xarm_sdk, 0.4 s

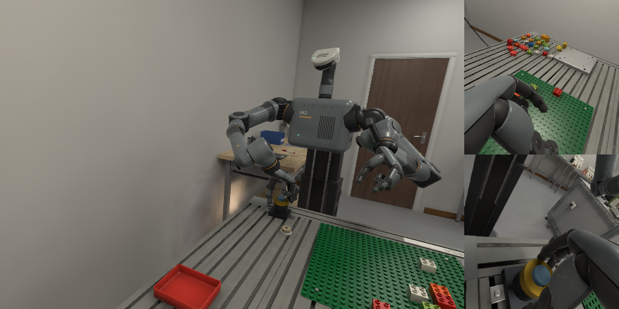R 498 19 65, -1 1 -100, -82 58 1, 69, tips 17 2 123, 27 88 125, 6 88 125, -13 40 67. L 522 295 202, 51 -45 -73, -53 -84 14, 27, tips 16 -16 123, 26 -76 125, 6 -44 75, -13 -40 66. Base. Camera 1311 361 426, -79 -56 -23, -59 81 6
right.set_servo_cartesian([497.8, 19.3, 64.7, 179.2, 0.4, -125.4])
right.set_gripper_position(611)
right.move_thumb(16.9, 2.4, 123.4)
right.move_index(27.3, 87.9, 124.8)
right.move_middle(5.6, 87.9, 124.9)
right.move_ring(-13.1, 40.1, 66.6)
left.set_servo_cartesian([521.6, 295.1, 202.4, 169.3, -41.7, -25.1])
left.set_gripper_position(241)
left.move_thumb(16.5, -16.3, 123.2)
left.move_index(26.2, -76.2, 124.9)
left.move_middle(5.6, -43.9, 74.7)
left.move_ring(-13.1, -40.1, 66.4)
base.move(0.0, 0.0, 0.0)

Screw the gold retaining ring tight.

right.set_servo_cartesian([497.3, 18.7, 64.2, 179.9, 0.4, -73.4])
right.set_gripper_position(585)
right.move_thumb(16.8, 5.0, 123.3)
right.move_index(27.2, 87.6, 124.8)
right.move_middle(5.6, 88.1, 124.9)
right.move_ring(-13.3, 40.1, 66.7)
left.set_servo_cartesian([520.5, 295.0, 202.8, 169.3, -41.8, -25.2])
left.set_gripper_position(244)
left.move_thumb(16.6, -16.4, 123.3)
left.move_index(26.3, -76.9, 125.5)
left.move_middle(5.6, -43.9, 74.8)
left.move_ring(-13.3, -40.4, 66.1)
